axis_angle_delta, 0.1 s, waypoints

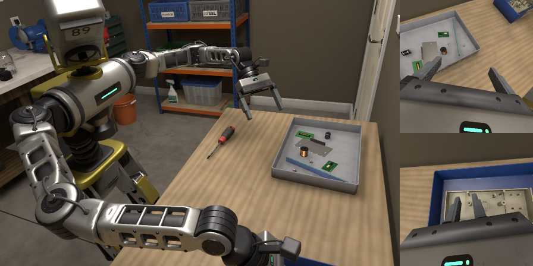R 717 -318 92, 65 14 -75, 20 -98 0, 26. L 528 234 157, 51 -49 -71, -69 -72 0, 110. Base. Camera 719 -639 622, -38 77 -51, 91 39 -10

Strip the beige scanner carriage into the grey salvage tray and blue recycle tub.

right position: -2.3 0.3 3.8; rotation: -0.41 0.90 0.15 0.2
left position: 0.0 0.0 0.0; rotation: -0.63 0.61 0.48 0.4
base: 0.0 0.0 0.0
